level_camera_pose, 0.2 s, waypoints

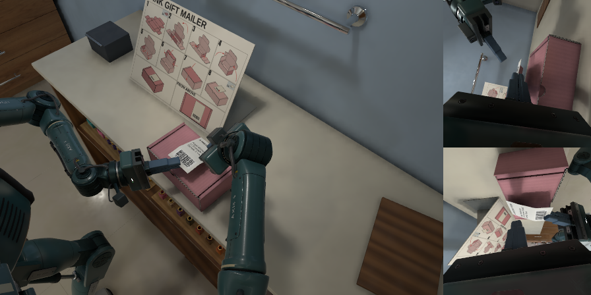R -22 607 450, -34 74 58, -70 21 -68, 0. L -116 657 439, 97 -1 23, 1 100 0, 0. Base. Camera 771, 0 80 59, 100 0 0
R494652363466574558430521432000 L471664360597499523501600500000 B500500500

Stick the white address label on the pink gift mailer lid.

R494653364 L471665359597499523501600500000
